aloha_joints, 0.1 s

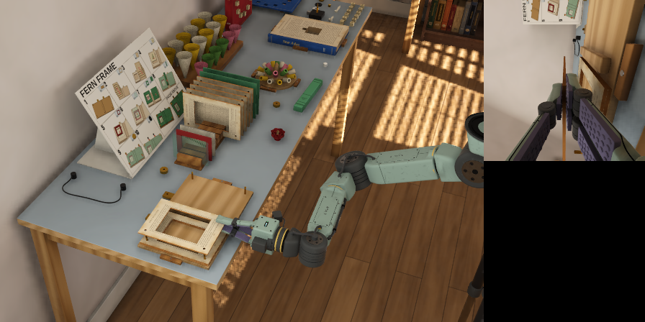R joints 11 63 -91 104 -26 -92 -8, 808 338 57, 100 1 0, 0 -5 -100, 3. Torso joints 603. Base. Camera 330 1406 1220, 29 -72 -63, -92 -38 1
[0.184, 1.105, -1.590, 1.821, -0.462, -1.613, -0.148, 0.02, 0.603, 0.000, 0.000, 0.000]

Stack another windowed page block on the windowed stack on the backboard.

[0.188, 1.092, -1.604, 1.809, -0.478, -1.604, -0.135, 0.00, 0.603, 0.000, 0.000, 0.000]
